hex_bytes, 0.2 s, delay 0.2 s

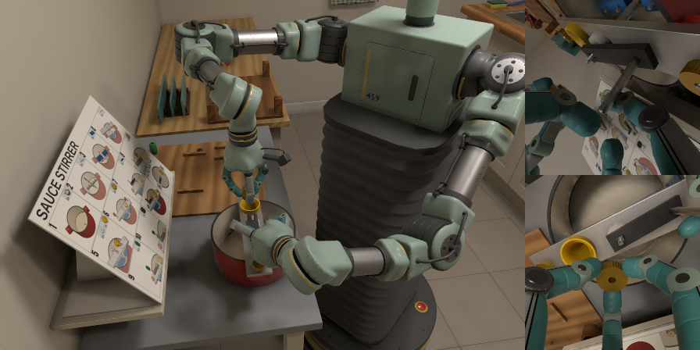R -55 585 675, 0 100 1, -75 1 -66, 23, tips 0 -19 146, 16 9 147, -17 10 146. L -43 622 588, -43 47 77, -1 85 -52, 9, tips 0 0 147, 16 -10 108, -16 -10 108. Base. Camera 788, -2 62 79, 100 3 0

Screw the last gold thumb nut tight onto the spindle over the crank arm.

7F47F87FD800800800F1A8007F380D80380880D7F380D80D8007FA808800800800EE2800800800800800800800800800800800800
